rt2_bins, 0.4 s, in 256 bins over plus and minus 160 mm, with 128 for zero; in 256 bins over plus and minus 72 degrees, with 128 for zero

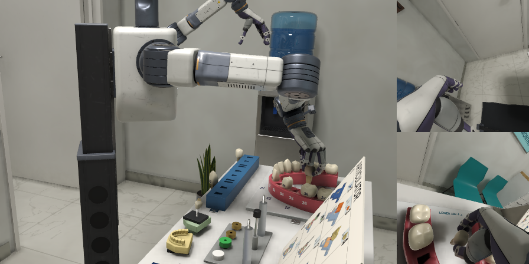R 545 -172 87, 0 1 -100, 39 -92 0, 28, tips 15 24 124, 24 66 126, 7 67 125, -10 41 61, -21 40 55. L 525 360 455, 0 0 -100, -100 0 0, 96, tips 15 12 123, 21 -106 124, 4 -106 125, -13 -107 122, -28 -104 102. Base. Camera -59 -1246 534, 21 94 -27, 98 -21 2

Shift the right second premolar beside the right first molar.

0 139 170 155 128 128 80 221 128 128 128 128 128 128 128 128 128 127 129 126 128 129 126 128 128 128 128 128 128 0 128 128 128 128 128 128 128 128 128 128 128 128 128 128 128 128 128 128
